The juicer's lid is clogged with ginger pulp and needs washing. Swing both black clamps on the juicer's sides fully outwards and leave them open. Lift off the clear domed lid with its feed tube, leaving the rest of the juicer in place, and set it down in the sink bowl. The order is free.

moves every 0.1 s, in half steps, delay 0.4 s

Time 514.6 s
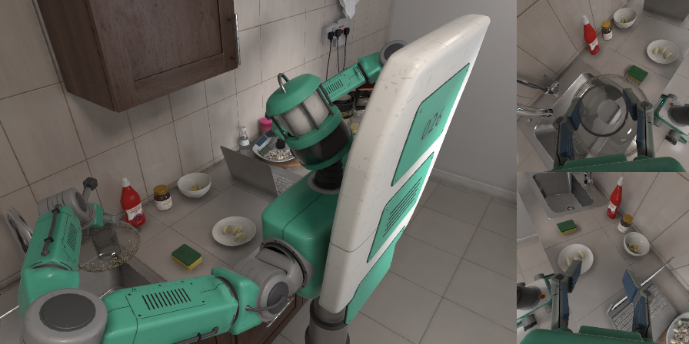C533 R494666551427568489484499599065e607589549 L385659439492574566599500512062e426612325

L458584529
L458586529
L458586527
L458586525
L461590519e467564546
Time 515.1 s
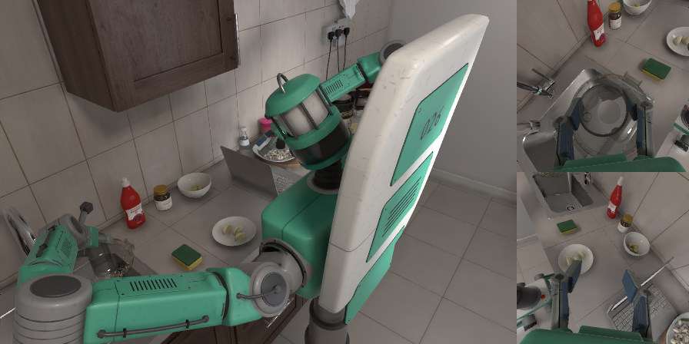C533 R493666551427568489485500599065e607588548 L373683447492575566599500513062e416616338

L463592512
L466594502
L469594495
L476598492
L480598491
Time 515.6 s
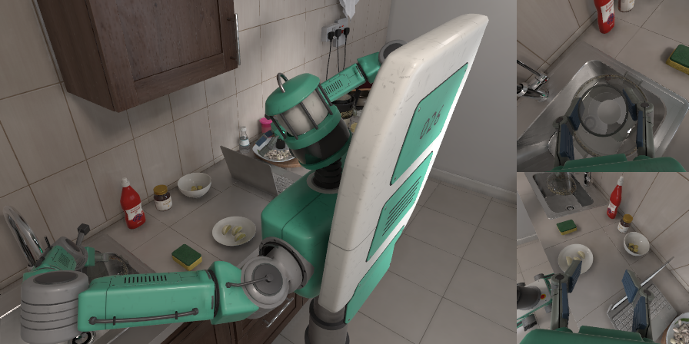C533 R493666551427568489484500599065e607588548 L361708454492575566599500513062e407628351

Re497502505 L482598491e493584521
L487598492e498586523
L490594491e500580526
L493586493e504576526
L497562496
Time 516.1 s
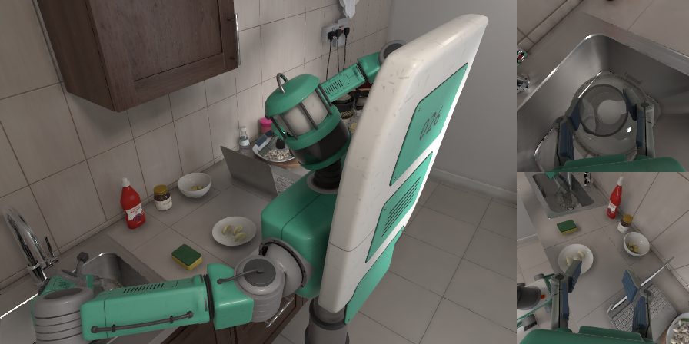C533 R493666551427568489484500599065e608588548 L353734452492574566599500513062e402646358

L502538498
L502524500
L504522499
L504512501
hold
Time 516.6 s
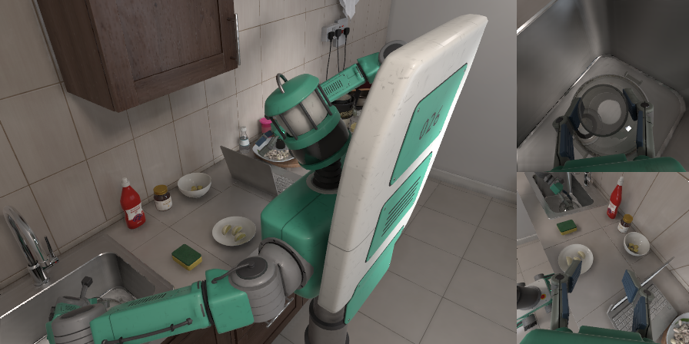C533 R493666551427568489484500599065e608589548 L351757451492574566599500513062e402666363

hold
hold
L504504499500500500533
hold
hold
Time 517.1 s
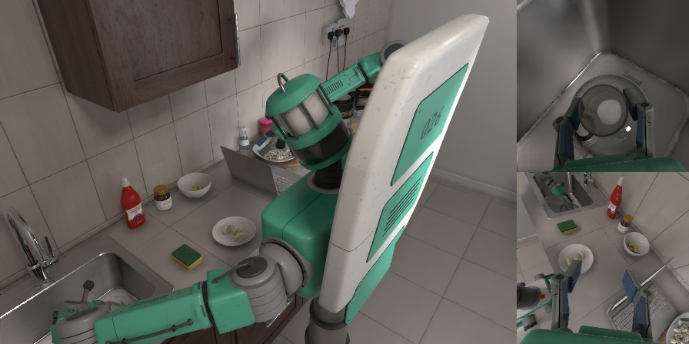C533 R494666551427568489484500599065e608589548 L351760451491574567599500513062e403670365

hold
L502498500
hold
L504488497
L509454494
L514416489
L519396483
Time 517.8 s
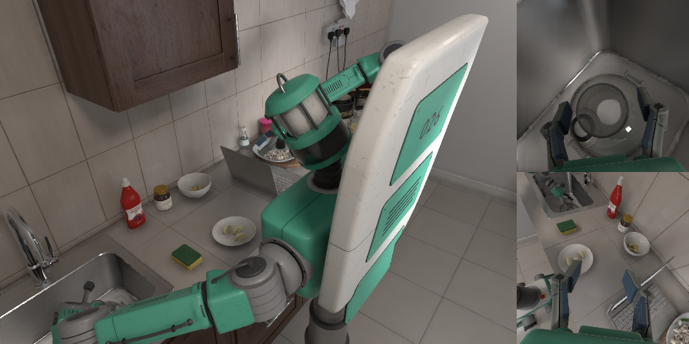C533 R493666551427568489484500599065e608589549 L351761451492574567599499513095e403671365

L527396477
Re494500503 L532400470e510428448
L535406464e518432440
L541414453e524442435
L546418448e529450432
